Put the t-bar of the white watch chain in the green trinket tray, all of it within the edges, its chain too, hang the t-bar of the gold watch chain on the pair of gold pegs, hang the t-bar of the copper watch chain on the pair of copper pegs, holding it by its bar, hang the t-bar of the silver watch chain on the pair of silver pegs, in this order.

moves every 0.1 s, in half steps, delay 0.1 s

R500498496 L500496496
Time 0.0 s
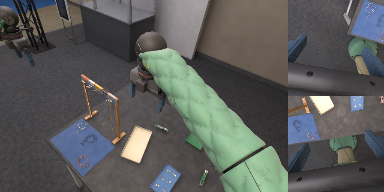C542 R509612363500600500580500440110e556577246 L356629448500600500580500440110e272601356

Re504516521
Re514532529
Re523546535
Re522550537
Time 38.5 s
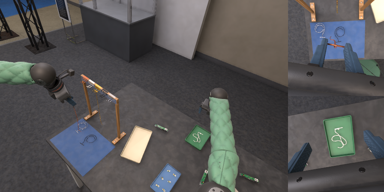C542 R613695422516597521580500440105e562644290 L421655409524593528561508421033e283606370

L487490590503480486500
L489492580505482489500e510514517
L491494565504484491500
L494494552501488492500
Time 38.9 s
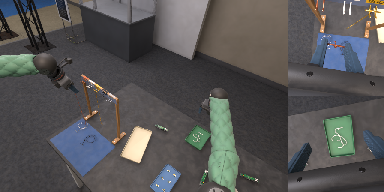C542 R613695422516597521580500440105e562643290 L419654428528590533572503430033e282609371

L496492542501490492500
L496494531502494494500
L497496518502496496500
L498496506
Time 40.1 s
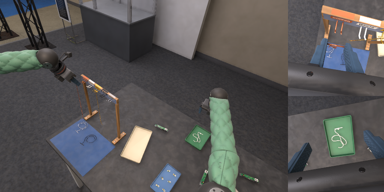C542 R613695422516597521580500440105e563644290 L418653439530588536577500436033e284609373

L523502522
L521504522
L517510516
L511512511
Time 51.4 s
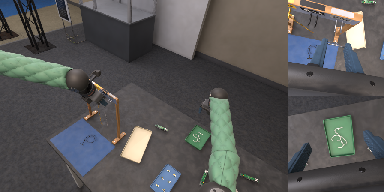C542 R613695422515597521580500440105e562643290 L460653402530588536577500436034e318579373

L507498505
L514498512e531508519
L520500519
L523502524502500501500
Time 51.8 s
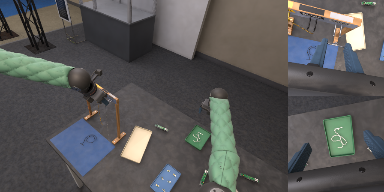C542 R613695422516597521580500440105e562643290 L462653405530588535577500436034e321579375

L521504523
L517508516
L513512512
L507510505
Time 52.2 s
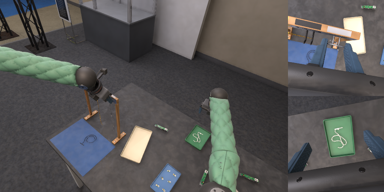C542 R613695422515597521580500440105e563643290 L466656410530588536577500436034e326579377

L502506501500500500512
hold
hold
hold
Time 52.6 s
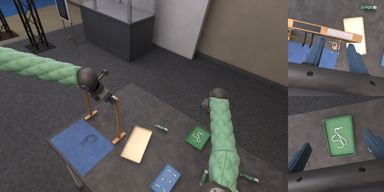C542 R613695422516597521580500440105e563643290 L466657410530588536577500436046e326580377

hold
hold
L500492494
L497484490
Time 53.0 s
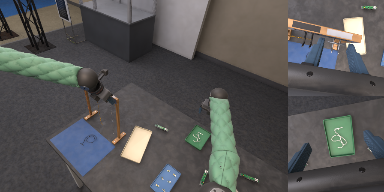C542 R613695422515597521580500440105e563643290 L466657410530588536577500436046e326580377

L490468483
L482454475
L472440463
L461434452500500500534e467498485
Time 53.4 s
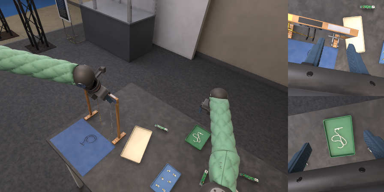C542 R613695422515597521580500440105e563643290 L462647404530588536577500436046e321577373

L453434444
L451438439
L454444443
L461450447
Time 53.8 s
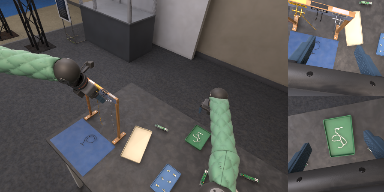C542 R613695422515597521580500440105e562644290 L452635393530588536577500436080e310577367

L467460459
L476470469
R500498496 L485480479
L493488486
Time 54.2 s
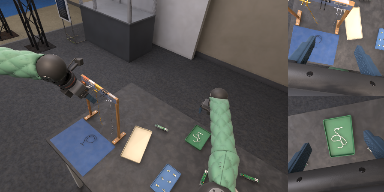C542 R613695422515597521580500440105e562644290 L447630388530588536577500436080e304576363

L497492492
hold
L500496496
hold
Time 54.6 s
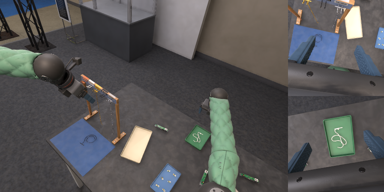C542 R613695422515597521580500440105e562644290 L447629387530588536577500436080e304576363

hold
hold
hold
hold
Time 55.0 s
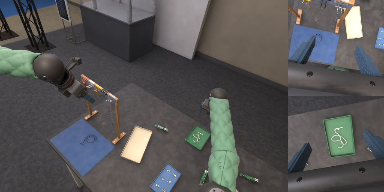C542 R613695422515597521580500440105e562644290 L447629387530588536577500436080e304576363

hold
hold
hold
hold
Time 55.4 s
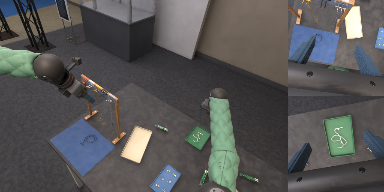C542 R613695422515597521580500440105e562644290 L447629387530588536577500436080e304576363

done
